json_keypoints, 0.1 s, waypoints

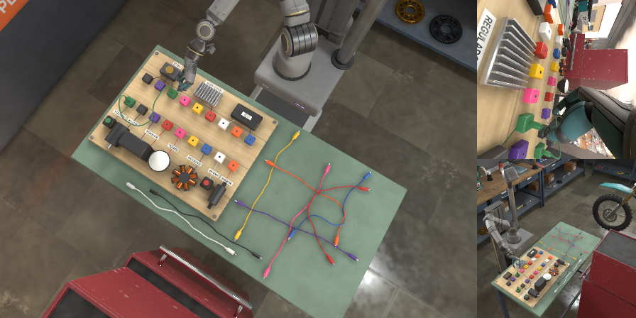R 380 -295 79, 44 -52 -73, 78 62 3, 17, tips 13 19 104, 13 59 105, 6 37 62. Base. Camera 728 174 1159, -20 -12 -97, -53 85 0
{"arm": {"points": [327.3, -232.4, 166.6, 366.1, -306.1, 78.3, 394.7, -283.5, 79.5], "thumb": [12.7, 18.8, 104.3], "index": [13.1, 59.3, 105.4], "middle": [5.5, 36.7, 62.3]}, "base": [0.0, 0.0, 0.000]}

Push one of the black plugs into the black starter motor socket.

{"arm": {"points": [320.9, -223.5, 211.0, 358.6, -298.1, 122.9, 387.4, -275.9, 124.0], "thumb": [12.6, 19.0, 104.0], "index": [13.1, 58.3, 105.6], "middle": [5.5, 37.1, 61.7]}, "base": [0.1, 0.1, 0.000]}
